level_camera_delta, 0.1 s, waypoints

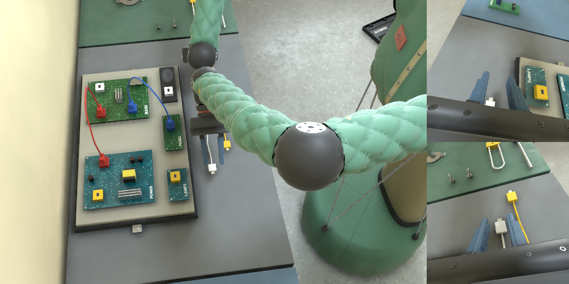R -57 1080 1128, -9 64 76, 99 0 11, 32. L -4 1034 663, 8 64 -76, -99 0 -11, 32. Base. Camera 1131, 0 82 57, 100 1 0

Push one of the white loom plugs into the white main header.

R499534499 L499501501500499501500 B500500500
